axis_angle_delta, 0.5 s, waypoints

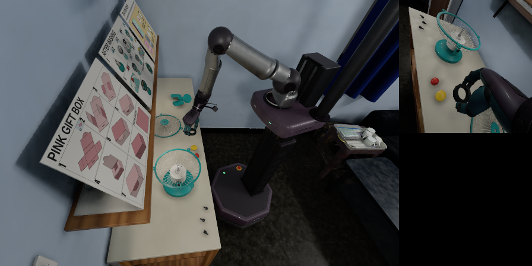R 427 -182 142, 0 0 -100, 87 49 0, 44, tips 16 16 124, 23 76 125, 6 74 125, -10 43 56, -22 41 51. Base. Camera 730 540 957, -30 -62 -73, -93 37 8

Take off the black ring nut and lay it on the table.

position: -3.3 -4.7 -9.5; rotation: 0.34 0.12 0.93 0.6; gripper: 3.0; thumb: 0.0 1.6 -0.3; index: -0.1 -0.9 -0.2; middle: 0.0 -0.7 -0.2; ring: 0.0 -0.1 0.0; little: 0.0 0.0 0.0
base: 0.0 0.0 0.0
